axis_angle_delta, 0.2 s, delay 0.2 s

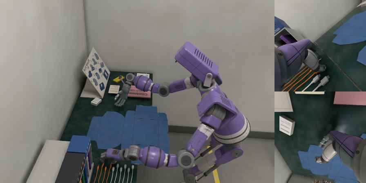R 697 -229 853, 52 83 -21, -11 -18 -98, 42, tips 15 19 124, 21 75 126, 4 75 126, -12 75 122. L 671 303 804, 33 -8 -94, -91 23 -34, 42, tips 15 -18 124, 21 -75 126, 4 -76 126, -12 -76 122. Base. Camera 479 1323 2065, 3 -82 -58, -100 -6 4

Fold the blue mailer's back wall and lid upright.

right position: 0.0 0.0 0.0; gripper: 4.1; thumb: 0.0 0.0 0.0; index: 0.0 0.0 0.0; middle: 0.0 -0.1 0.0; ring: 0.0 0.1 0.0
left position: 0.0 -0.3 0.8; rotation: 0.54 -0.83 0.17 0.1; gripper: 4.2; thumb: 0.0 0.0 0.0; index: 0.0 0.1 0.0; ring: 0.0 0.0 0.0
base: 0.0 0.0 0.0
